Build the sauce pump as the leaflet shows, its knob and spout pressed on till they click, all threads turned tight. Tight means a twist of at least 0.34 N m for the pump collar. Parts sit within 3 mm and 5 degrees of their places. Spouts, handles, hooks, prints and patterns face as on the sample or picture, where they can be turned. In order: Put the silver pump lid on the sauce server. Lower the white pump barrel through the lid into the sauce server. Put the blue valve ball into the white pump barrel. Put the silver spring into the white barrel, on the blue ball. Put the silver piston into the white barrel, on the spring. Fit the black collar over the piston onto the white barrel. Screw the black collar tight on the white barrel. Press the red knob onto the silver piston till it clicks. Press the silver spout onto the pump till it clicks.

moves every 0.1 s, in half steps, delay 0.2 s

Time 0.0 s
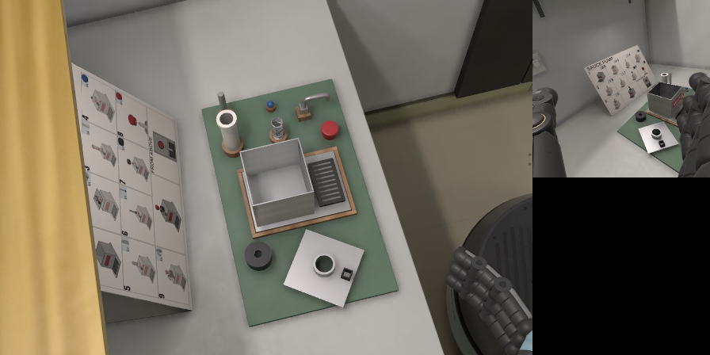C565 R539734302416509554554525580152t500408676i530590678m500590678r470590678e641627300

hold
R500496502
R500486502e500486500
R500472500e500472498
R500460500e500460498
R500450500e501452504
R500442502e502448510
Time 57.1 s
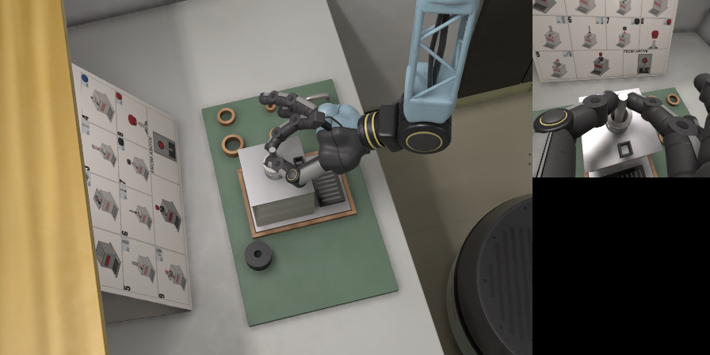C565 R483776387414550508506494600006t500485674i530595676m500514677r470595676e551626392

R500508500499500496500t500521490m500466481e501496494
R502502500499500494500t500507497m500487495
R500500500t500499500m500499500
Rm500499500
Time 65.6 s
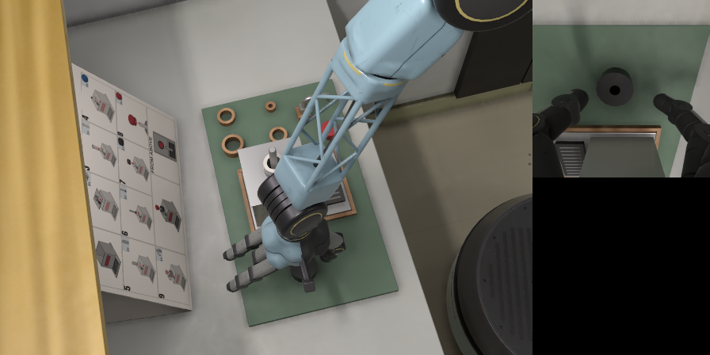C565 R492812349500600500401500483080t500447676i530625657m500551678r470622659e543641373

R508528498t500512500m500488500
R502520502t500512500m500488500
R500510502t500504500m500494499
Rt500514497i500495504m500479494r500500499
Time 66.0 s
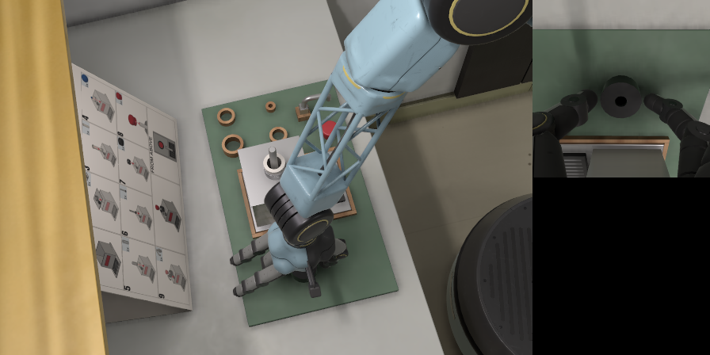C565 R493817349500600500401500483055t500460676i530625657m500538678r470621660e542644372

Rt500524492i500493506m500463486r500497502
Rt500533488i500493506m500453479r500494505
R500498500t500531488i500492506m500455479r500494504
R500484500t500531489i500492506m500454480r500495503
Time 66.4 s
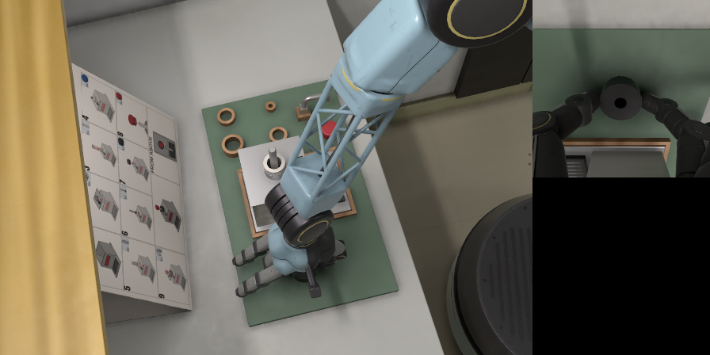C565 R494818349500600500401500483045t500464675i530620661m500532677r470616664e542645371

R500468500500498500500i500492506m500455481r500496503
R498448500500482500500t500529490i500492505m500456481r500492505
R498434502500462500500i500492505r500492505
R499426504500434500500i500492505m500457482r500496502
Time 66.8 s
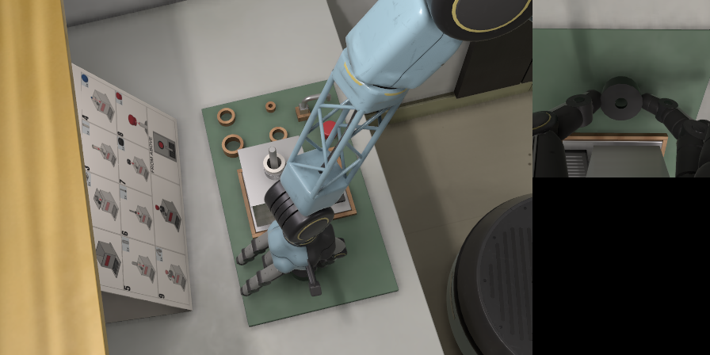C565 R494814349500600500402500481044t500465675i530611668m500533677r470611668e542643372

R499426506500412500500i500492505r500497502e519456566
R500428508500402500500t500528491i500493504r500497502e519464576
R498430511500400500500i500496502r500496502e521468577
R494430513500400500500r500499500e521476577
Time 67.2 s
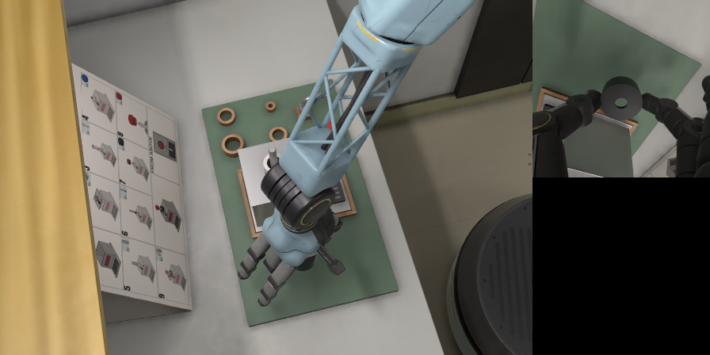C565 R493799350499600500423500436044t500465675i530602674m500533677r470604672e546633380

R495432517502402498500e521480577
R494438522502406498500i500498500m500458482r500498501
R492442524500410500500
R491446526498412500500i500498501r500496502
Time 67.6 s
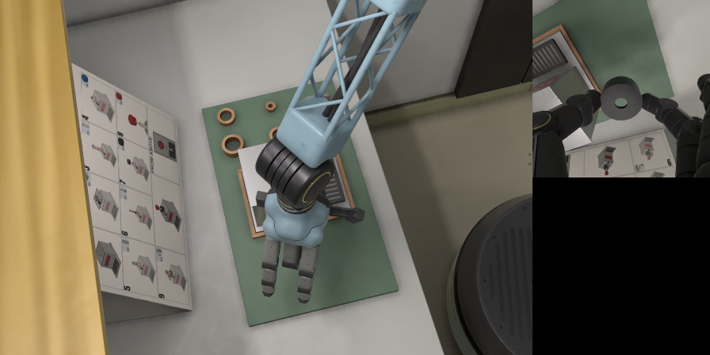C565 R493784353500600501484501401044t500465675i530599675m500533677r470602673e551627396

R490448533500414498500i500498501
R491454536500416498500
R487460539500418500500m500457482r500498501
R488466543500418500500e519514568
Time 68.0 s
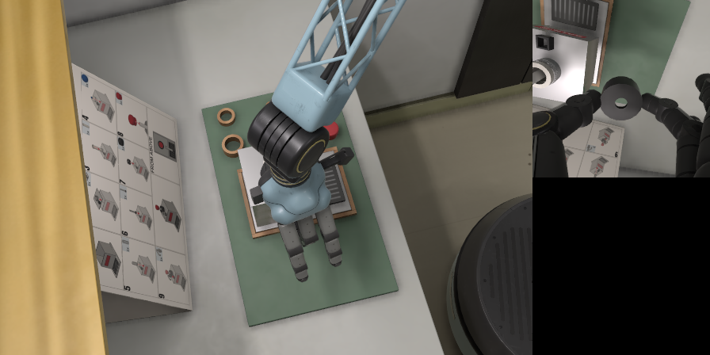C565 R491773359500600500545500411044t500465675i530596676m500533677r470598675e556624410

R487470547500418500500e517520568
R485476550500420500500e516522562
R484478552500420500500e517520558
R486482552500420500500e517534564
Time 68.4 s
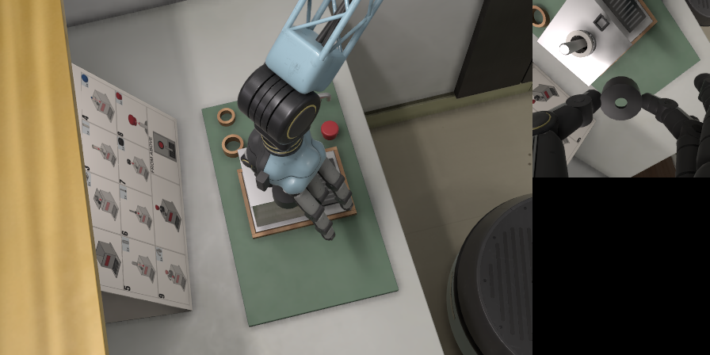C565 R488766368500600500587500451044t500465675i530595676m500533677r470597676e560627424

R484484552500422500500e516546572
R482490554500424500500e516550570
R482494556500428500500e515542558
R487510549500444500500e510536539
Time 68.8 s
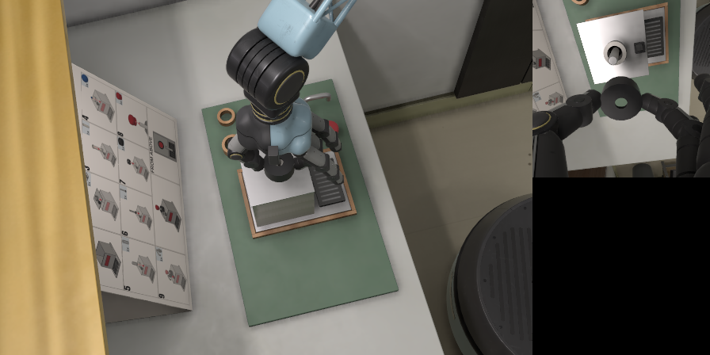C565 R485763378500600500600500505044t500465675i530595676m500533677r470596676e564633438

R490528534500468500500e500532522
R493540518500486500500e494528509
R497540507e490522502
R500526502e494514499
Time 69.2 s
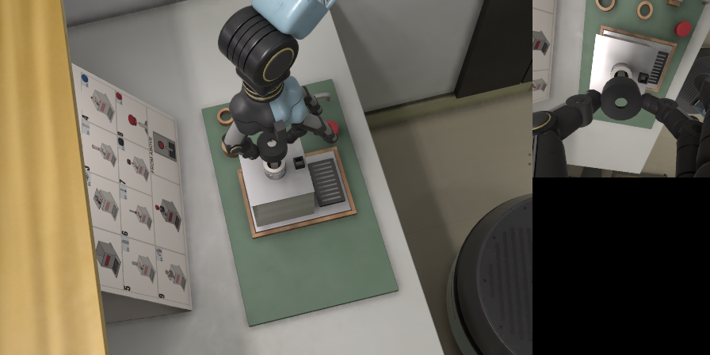C565 R482766387501600500592500539044t500465675i530595676m500533677r470596676e566641447

R502512500e498506500
Re500500498
hold
R500498498
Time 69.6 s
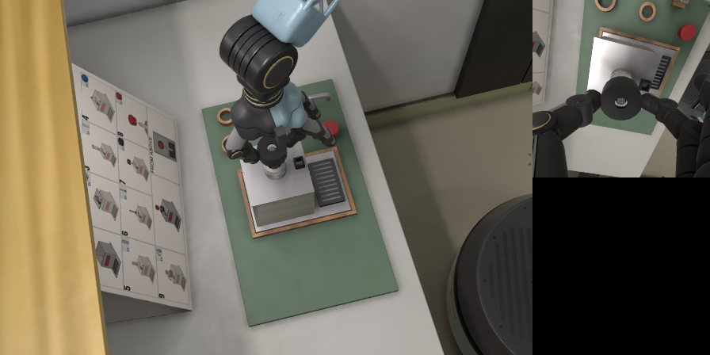C565 R482771388500600500592500539044t500465675i530595676m500533677r470596676e564645447

R500502498
R502508498
R502510498
R502508500
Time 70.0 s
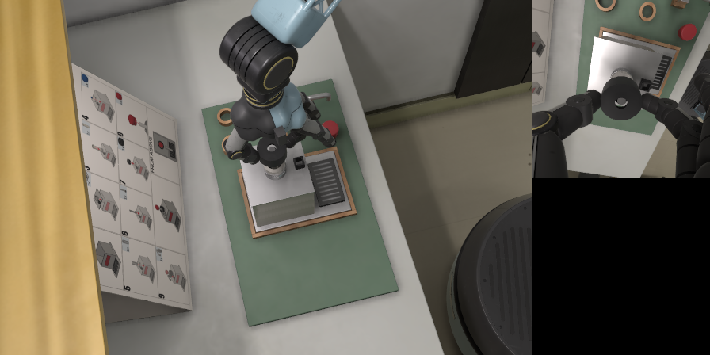C565 R482771388500600500592500539044t500465675i530595676m500533677r470596676e564645447

R500504500
R500504500
hold
R500502500
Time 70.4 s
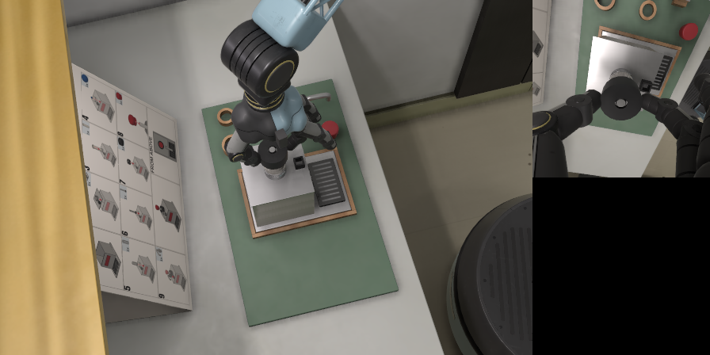C565 R482773387500600500592500539044t500465675i530595676m500533677r470596676e564645447

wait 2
R500502500
R502518500
R502534500
R502542498e490526500
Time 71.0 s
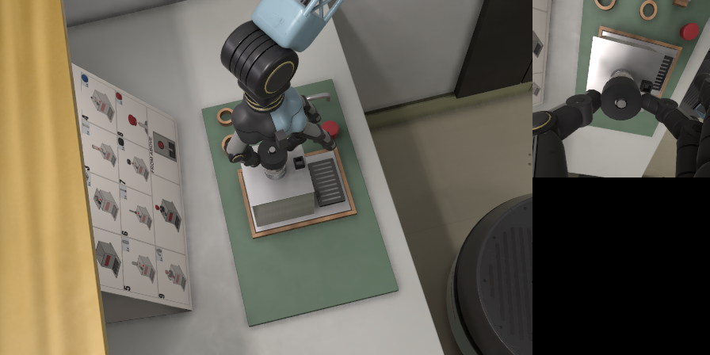C565 R482773387500600500592500539044t500465675i530595676m500533677r470596676e563646447

R500536498e492522502
R502526500500508502500e494516501
R500516500500520502500
R502508500500546500500
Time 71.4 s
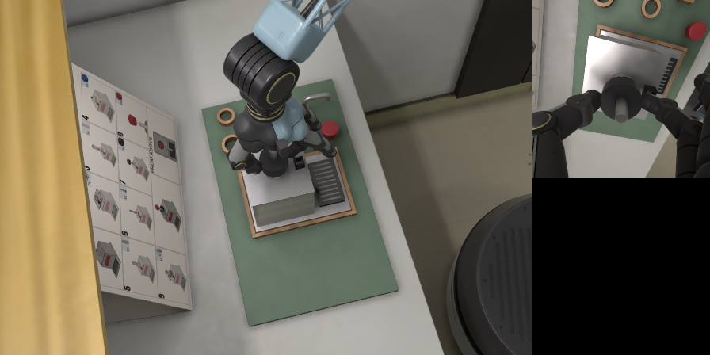C565 R483781387500600500592500539044t500465675i530595676m500533677r470596676e561650446

R500506500500572500500
R500502498500590500500e489452453
R502504498500598500500e481422414
R502504498500600500500e477406384
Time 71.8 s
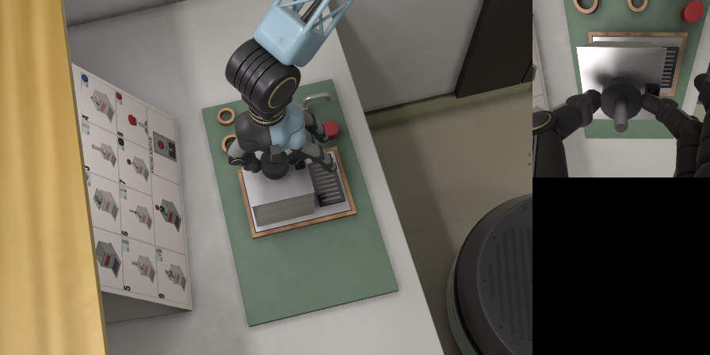C565 R483783387500600500599500510044t500465675i530595676m500533677r470596676e560649444

R500502498500602500500e481424392
R500502498500602500500
R500502500500602500500
R500502500500600500500
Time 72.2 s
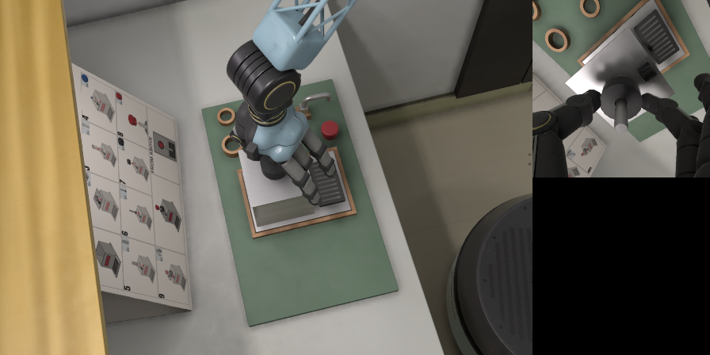C565 R482783387500600500582500443044t500465675i530595676m500533677r470596676e557633425

R500502500502602500500
R500502498502604500500
R500502500500606500500
R500502500500610500500
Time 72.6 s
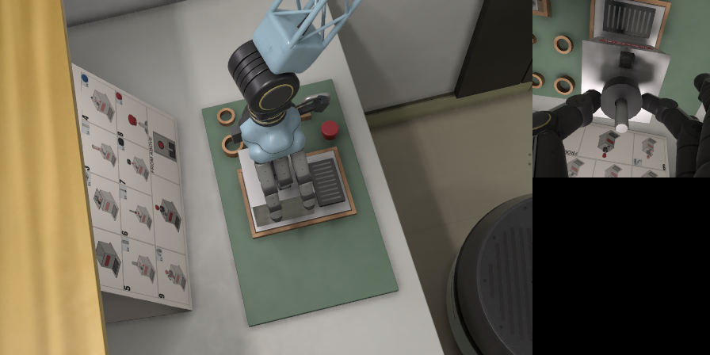C565 R482783387499600500523500403044t500465675i530595676m500533677r470596676e555627414

R498502500500610500500
R498502500500610500500
R500502500500612500500
R498502500500614500500
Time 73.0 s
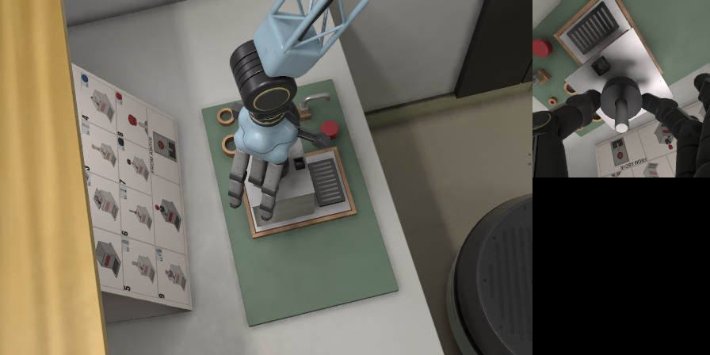C565 R482783387500600500448500415044t500465675i530595676m500533677r470596676e554624403

R498502500500616500500
R498502500500616500500
R498502500502616500500m500458483
R500502500502616500500
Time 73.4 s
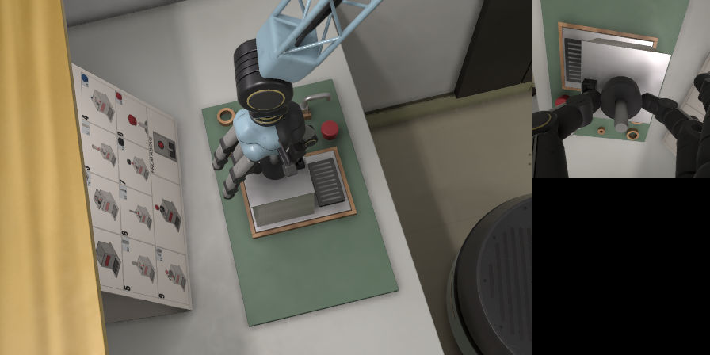C565 R482783387499600500402499479044t500465675i530595676m500532677r470596676e553622391

R500502500500616500500
R500502500500616500500
R500502502500616500500
R502502500500612500500
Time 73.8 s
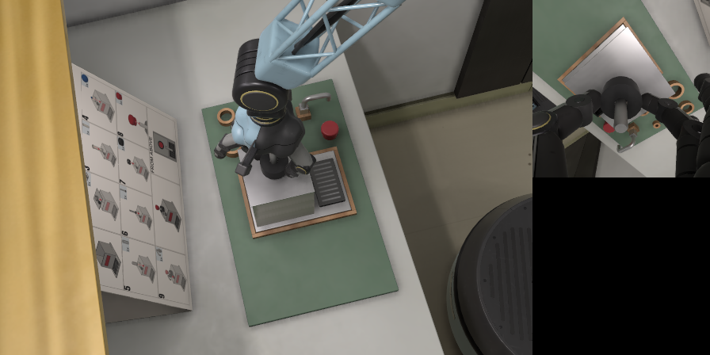C565 R482783387499600500419499559044t500465675i530595676m500533677r470596676e552622378

R502502500500610500500
R502502500500610500500
R502502500500610500500
R502502500500608500500
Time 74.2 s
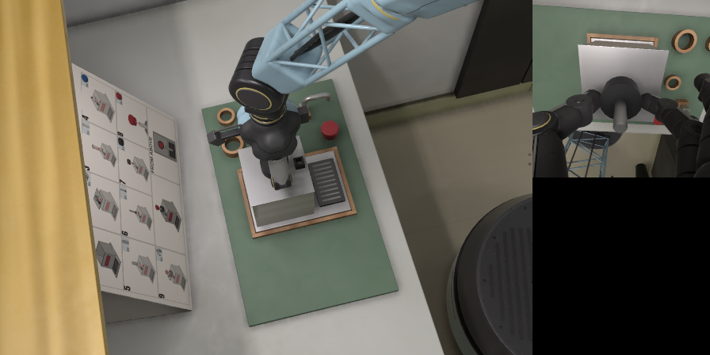C565 R482783387499600500487500599044t500465675i530595676m500533677r470596676e552623366

R502502500500606500500
R502502500500604500500
R500502500500602500500
R500502500500600500500
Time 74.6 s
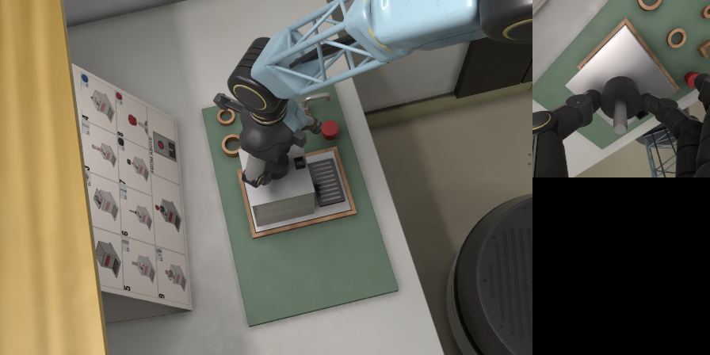C565 R482783387499600500561500580044t500465675i530595676m500533677r470596676e552627355

R500502500500598500500
R500502500500588500500
R500502498500568500500
R500502500500544500500
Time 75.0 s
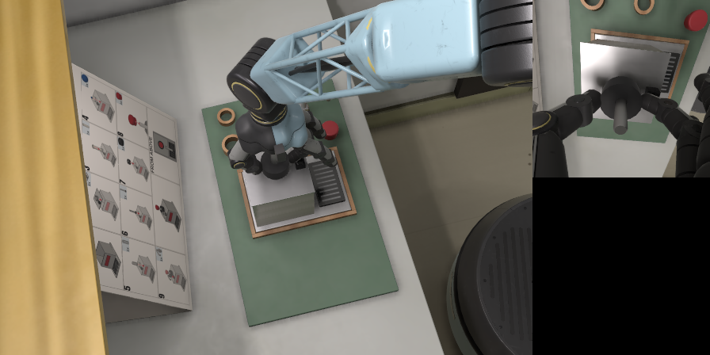C565 R482783387499600500598501519044t500465675i530595676m500533677r470596676e552631344

R500500500500520500500
hold
hold
Rt500523493m500466487
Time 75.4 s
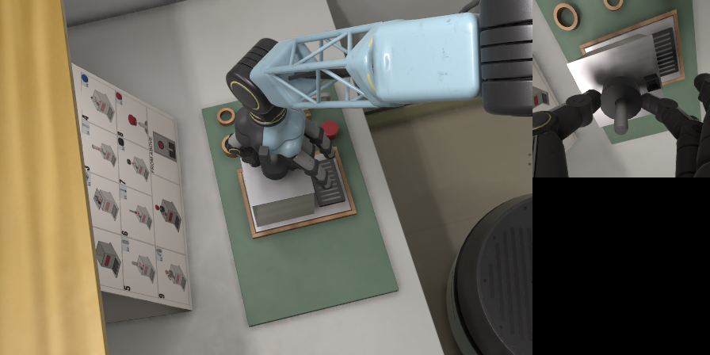C565 R482783387500600500599500484044t500465675i530595676m500533677r470596676e552634340

R502498500500498500500t500509498m500486497
Rt500499500m500500501
R500498500500498500500m500501500
R500500500500496502500
R500500500500494502500t500500499
